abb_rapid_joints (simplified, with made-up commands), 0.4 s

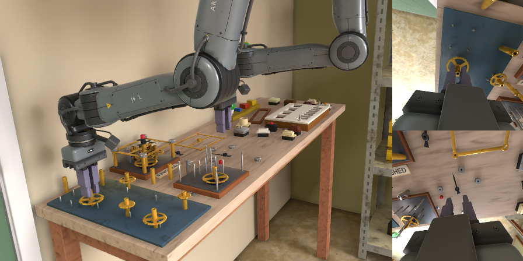R joints -11 2 -12 101 8 -90 3, 360 -188 89, 0 0 -100, 1 -100 0, 26. L joints 9 1 4 73 -5 -81 2, 474 272 43, 0 0 -100, 0 -100 0, 14. Torso joints 652. Base. Camera -260 836 455, 55 -78 -30, -82 -56 -6
T_ROB_R: MoveAbsJ [-11.1,2.2,-11.8,101.5,8.3,-90.2,3.2], v10, fine, tool0;
T_ROB_R: g_MoveTo 25.7;
T_ROB_L: MoveAbsJ [8.7,1.3,3.6,72.7,-5.3,-81.5,1.7], v10, fine, tool0;
T_ROB_L: g_MoveTo 13.8;
Set_torso [651.7];
Set_base [0.0,0.0,0.0];

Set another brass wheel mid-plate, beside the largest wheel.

T_ROB_L: MoveAbsJ [8.1,1.0,3.7,75.4,-5.4,-83.4,1.8], v30, fine, tool0;
T_ROB_L: g_MoveTo 0.4;
